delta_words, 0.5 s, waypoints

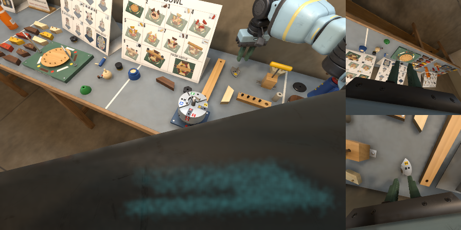R 315 464 566, 0 100 0, -100 0 -7, 24. L -476 226 243, -14 82 56, -98 -19 4, 21. Base. Head -15 60. Camera 541, 0 87 50, 100 0 0

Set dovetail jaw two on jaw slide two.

R down 50 near 12 tipaway 0 L right 0
